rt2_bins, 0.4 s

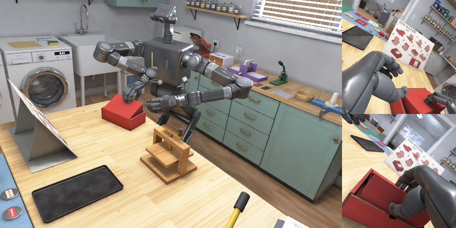R 392 17 891, 50 2 -86, 86 3 50, 41, tips 16 17 124, 21 72 125, 4 73 125, -12 71 121, -28 71 110. L 447 194 975, 5 -95 -31, -100 -3 -7, 31, tips 15 -24 124, 21 -69 125, 4 -70 125, -13 -70 122, -27 -73 110. Base. Camera 1421 884 1522, -77 -45 -46, -54 84 10

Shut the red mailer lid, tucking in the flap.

0 127 128 126 128 127 127 186 128 128 128 128 128 128 128 128 128 128 128 128 128 128 128 128 128 128 128 128 128 172 128 128 128 128 128 128 128 128 128 128 128 128 128 128 128 128 128 128
